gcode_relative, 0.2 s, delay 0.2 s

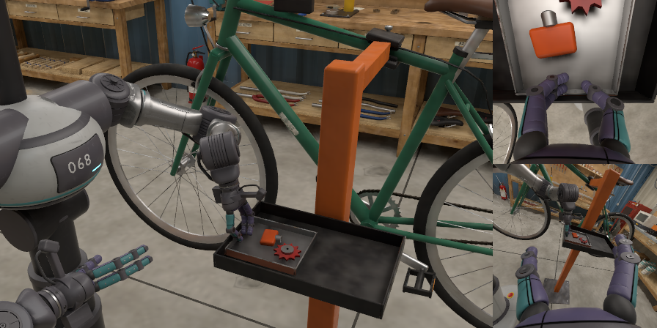R 313 -152 162, 10 99 -7, 91 -6 42, 83, tips 0 -50 96, 8 49 97, -8 49 97. L 346 147 19, 26 -2 -97, -7 -100 0, 14, tips 0 13 96, 8 -12 97, -8 -13 97. Camera 685 -530 560, -39 80 -46, 90 43 -1

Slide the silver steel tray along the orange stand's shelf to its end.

T2 G91 G1 X1.2 Y0.6 Z5.4 A0.0 B0.0 C0.0 S17.9
T2 M100 (thumb) 0.0 3.3 -0.4
T2 M100 (index) 0.0 -3.0 0.1
T2 M100 (middle) 0.0 -3.0 -0.8
